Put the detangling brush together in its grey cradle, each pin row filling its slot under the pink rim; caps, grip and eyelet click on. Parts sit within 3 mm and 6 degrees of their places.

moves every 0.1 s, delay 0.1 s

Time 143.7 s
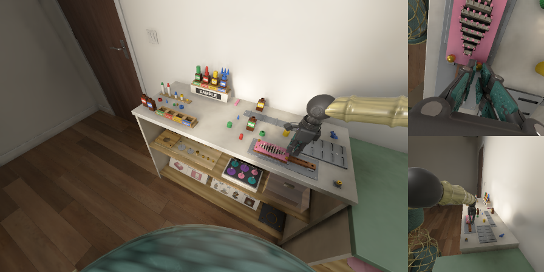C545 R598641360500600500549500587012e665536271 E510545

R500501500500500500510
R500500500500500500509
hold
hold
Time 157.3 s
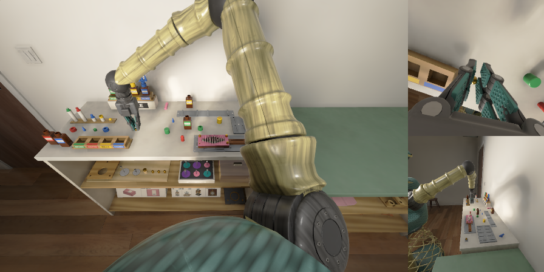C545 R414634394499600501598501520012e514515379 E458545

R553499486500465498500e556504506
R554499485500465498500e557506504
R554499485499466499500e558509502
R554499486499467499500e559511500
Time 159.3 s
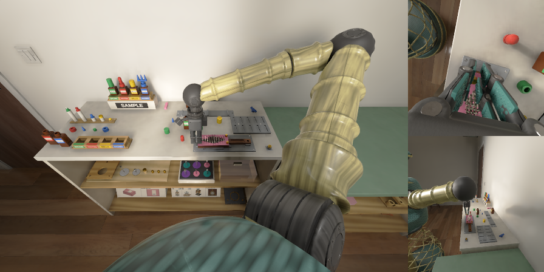C545 R488638374500600500499500600012e602542373 E458545

R500503498
R500502499
R499502499
R499503499
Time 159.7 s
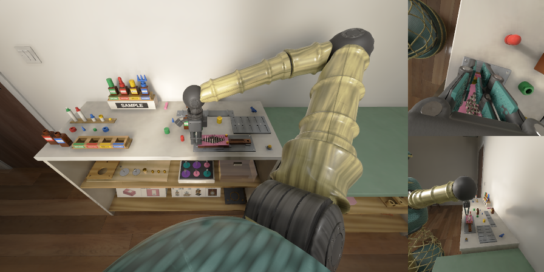C545 R488639374500600500499500600012e602542373 E458545

hold
hold
R499502500
R499499500
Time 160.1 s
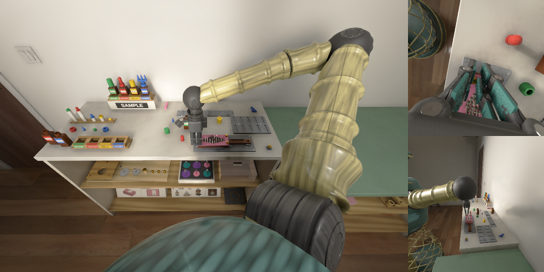C545 R488640374500600500499500600012e601541373 E458545

hold
R499500500
hold
hold
R499500499
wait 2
R499501500
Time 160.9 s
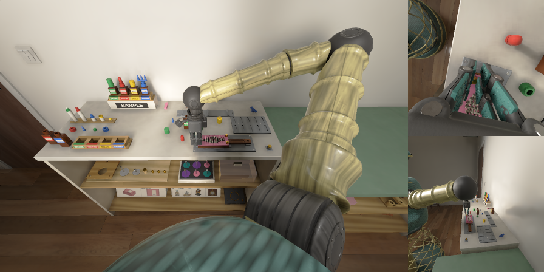C545 R488640374500600500499500600012e601541374 E458545

R499502500500500500510
hold
R499502500
hold
hold
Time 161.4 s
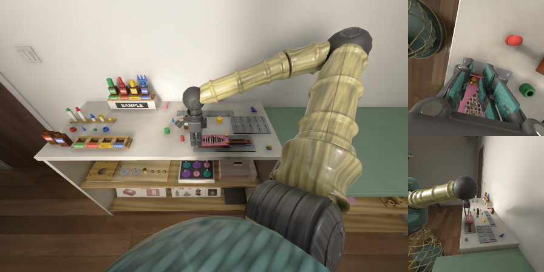C545 R488641374500600500499500600022e601541374 E458545

R499496499
R499493499
R500492499
R501493499
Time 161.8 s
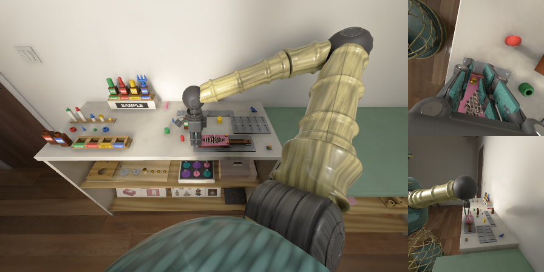C545 R488639374500600500499500600022e601541373 E458545

hold
hold
R499500500500500500478
hold
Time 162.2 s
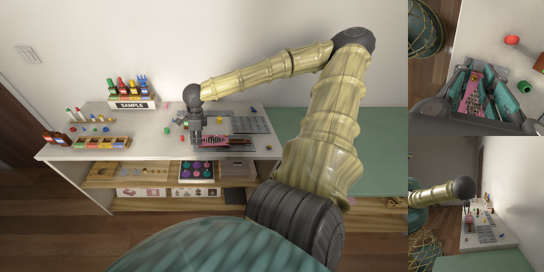C545 R488637374500600500499500600022e602541373 E458545

hold
hold
hold
R500501500
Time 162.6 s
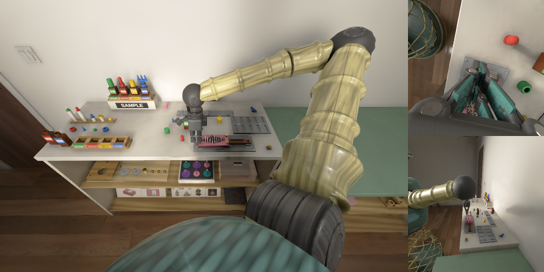C545 R488637374500600500499500600000e602541373 E458545

R500504500
R500509499
R500512499
R500515499
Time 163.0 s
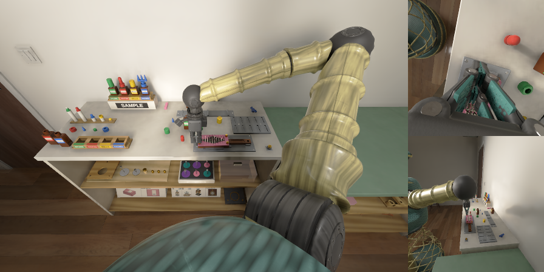C545 R488639374500600501499499600000e601541374 E458545

R500518500
R500518500
R499518500
hold
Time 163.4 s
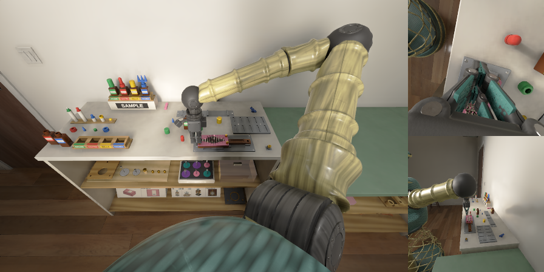C545 R488639375502600501499499600000e599539375 E458545

hold
R500509500
R499501500e510511498
R499496500
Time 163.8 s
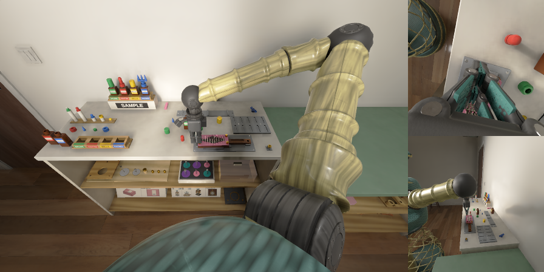C545 R488639374502600501499499600000e600539374 E458545

R498491503500501501505
R492484512500504500506
R485481523500508500508
R480482533500513500500e479481505
